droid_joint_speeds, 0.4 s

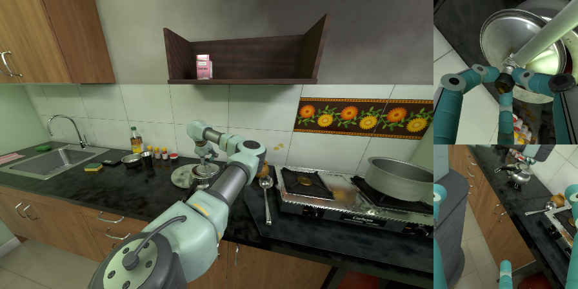R joints 57 44 -13 127 -81 92 -124, 330 -105 404, -12 94 -32, 99 8 -13, 142, tips 0 -82 147, 71 41 147, -71 41 147. L joints 94 21 83 87 78 103 85, 396 715 212, 33 29 -90, -63 -65 -43, 18, tips 0 17 145, 15 -8 145, -15 -8 145. Torso joints 455. Camera 74 81 616, 48 78 -40, 85 -52 0

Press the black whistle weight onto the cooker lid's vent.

[0.01, 0.00, 0.00, 0.00, 0.00, 0.00, 0.01, 0.00, 0.000, 0.000, 0.000, 0.000, 0.000, 0.000, 0.000, 0.000, 0.000, -0.09, -0.02, -0.16, -0.32, -0.32, -0.04, 0.31, 0.98, 0.000, 0.001, 0.003, -0.002, -0.002, -0.002, 0.000, 0.000, 0.000, 0.000]
